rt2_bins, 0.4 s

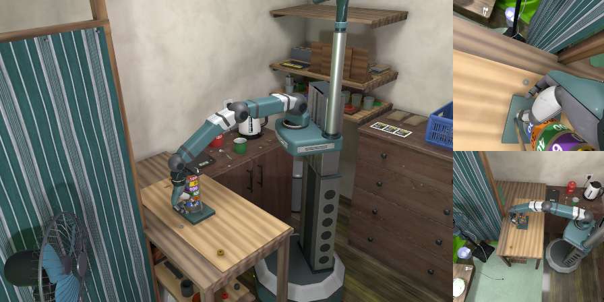R 637 268 94, -60 -3 -80, 80 4 -60, 18, tips 15 24 124, 15 70 125, 7 43 74. Base. Camera 659 1692 1116, -13 -88 -46, -98 17 -5

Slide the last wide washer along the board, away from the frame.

0 128 128 125 128 129 128 207 128 128 128 128 128 128 128 128 128 128 128 128
